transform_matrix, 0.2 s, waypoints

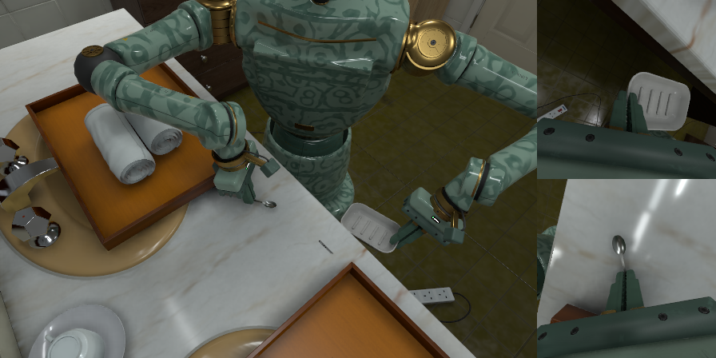R 512 -64 814, 1 21 -98, 100 -4 0, 3. L 503 269 756, 27 -42 -86, -36 -88 32, 3. Camera 886 72 1437, -56 -14 -82, -25 97 1
right matrix: 0.038 0.999 0.010 0.512 0.978 -0.040 0.206 -0.064 0.206 0.001 -0.979 0.814; gripper: 0.003
left matrix: 0.894 -0.358 0.270 0.503 -0.223 -0.878 -0.424 0.269 0.389 0.319 -0.865 0.756; gripper: 0.003

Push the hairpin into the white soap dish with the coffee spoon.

right matrix: 0.038 0.999 0.009 0.512 0.978 -0.039 0.206 -0.064 0.206 0.001 -0.979 0.814; gripper: 0.000
left matrix: 0.894 -0.357 0.270 0.503 -0.222 -0.877 -0.427 0.269 0.389 0.322 -0.863 0.757; gripper: 0.000
